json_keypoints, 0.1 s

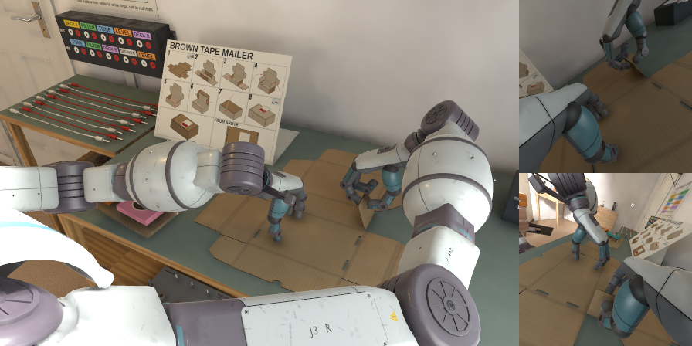R 798 -254 48, -23 7 -97, -4 100 9, 1, tips 24 42 133, 27 72 136, 8 54 91. L 685 -113 23, 0 0 -100, -100 -3 0, 65, tips 22 -16 153, 30 -101 154, 6 -102 154. Base. Camera 56 -500 710, 66 47 -59, 54 -84 -6
{"right": {"points": [825.4, -262.8, 164.3, 798.5, -264.2, 46.9, 797.8, -243.5, 48.7], "thumb": [24.2, 42.1, 133.4], "index": [26.8, 72.1, 135.9], "middle": [8.5, 54.5, 91.0]}, "left": {"points": [684.6, -112.8, 142.8, 642.5, -114.4, 22.6, 727.8, -111.9, 23.0], "thumb": [22.5, -15.8, 153.0], "index": [29.9, -101.1, 154.0], "middle": [6.1, -101.8, 154.4]}, "base": [0.0, 0.0, 0.000]}

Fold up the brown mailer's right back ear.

{"right": {"points": [828.6, -271.8, 156.8, 800.9, -280.5, 40.0, 800.2, -260.5, 40.3], "thumb": [24.3, 46.0, 133.4], "index": [26.9, 72.5, 135.7], "middle": [8.4, 54.3, 92.9]}, "left": {"points": [686.2, -113.4, 133.0, 644.6, -114.8, 13.1, 727.0, -112.2, 12.8], "thumb": [23.4, -18.4, 154.0], "index": [29.9, -101.1, 154.9], "middle": [6.3, -101.5, 155.3]}}
